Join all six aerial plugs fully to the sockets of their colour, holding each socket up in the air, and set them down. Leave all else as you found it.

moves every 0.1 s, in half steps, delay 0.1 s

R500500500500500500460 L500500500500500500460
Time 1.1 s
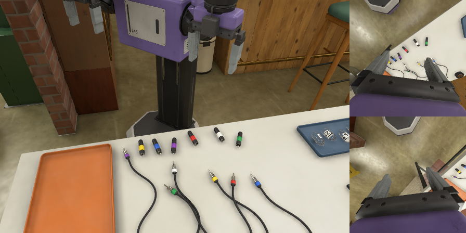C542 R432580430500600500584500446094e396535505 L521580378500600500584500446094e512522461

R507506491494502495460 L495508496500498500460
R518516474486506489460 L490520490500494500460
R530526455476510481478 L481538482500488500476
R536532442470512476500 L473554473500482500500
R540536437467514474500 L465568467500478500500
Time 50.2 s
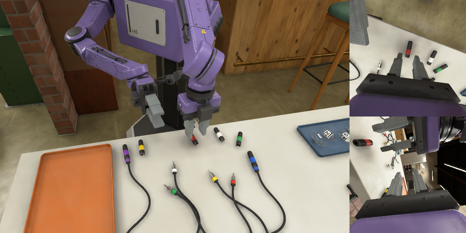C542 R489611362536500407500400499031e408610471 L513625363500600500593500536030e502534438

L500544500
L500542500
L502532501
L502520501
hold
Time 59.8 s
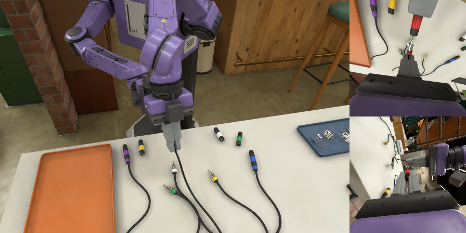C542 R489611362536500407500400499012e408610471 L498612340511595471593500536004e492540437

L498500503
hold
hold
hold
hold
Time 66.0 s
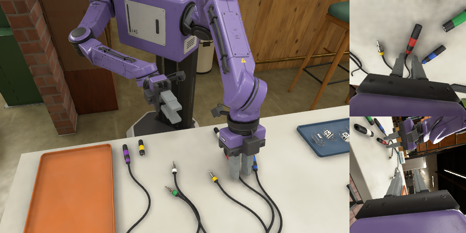C542 R501611367544500410500400500032e412610470 L540632336510596474594500534023e520540423

L447438509509504502500e475486521
L415446514513508503500e464492520
L390464517515508504500
L380482520515508504500
L377490520515508504500
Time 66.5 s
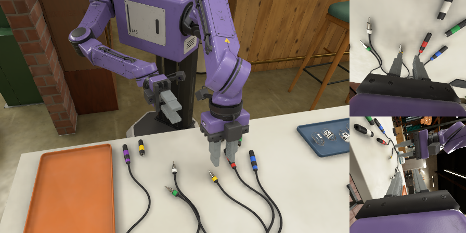C542 R500611367544500410500400500032e412610470 L525621338507598481595499530030e515537427

L376490522515508504500
L376490522515508504500
L375494526513508506500
L378502531513508506500
L384512541513508506500
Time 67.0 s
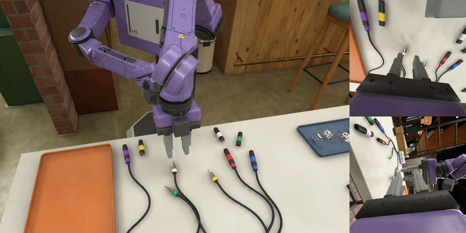C542 R501611367544500410500400500032e412610470 L498619343503600491597499525030e506540428

L396524551515506504500
L416526551512506504500
L442524541
L463516527
L480508515502500501500
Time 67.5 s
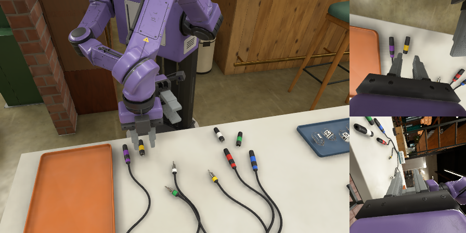C542 R500611367544500410500400500032e412610470 L479624352501600499598500520030e499542429

L489504507502500501500
hold
hold
hold
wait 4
L502516501
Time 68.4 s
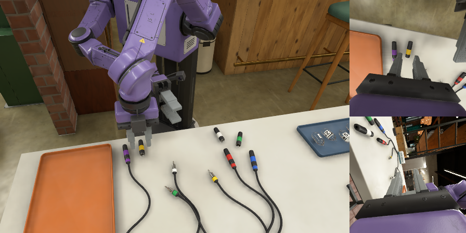C542 R501611367544500410500400500032e412610470 L477625353500600500598500520030e498542430

L503532500502502501500
L503542500
L501540498e489516491
L500530500e487512494
L499520502e490508497
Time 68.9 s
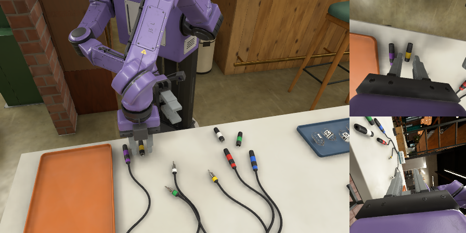C542 R501611367544500410500400500032e412610470 L477632353499600501598500520030e497544428

L499510502e496504499
Le498502499
hold
hold
L500500500500500500470
hold
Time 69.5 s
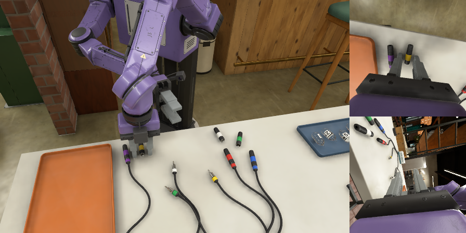C542 R501611367544500410500400500032e412610470 L477634353500600500598500520030e496545428

hold
hold
L500488500
L501470498498498499500
L504442495498494499500
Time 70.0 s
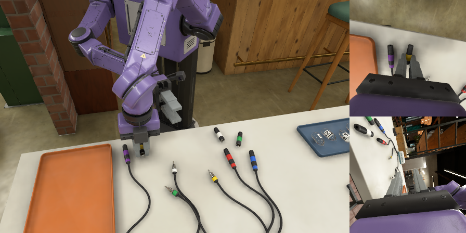C542 R501611367544500410500400500032e412610470 L477633353500600500598500520013e496545428

L505416494500488500500
L522406497500482500500
L548414504500480500500
L576436514501480498500
L595464522501480498500
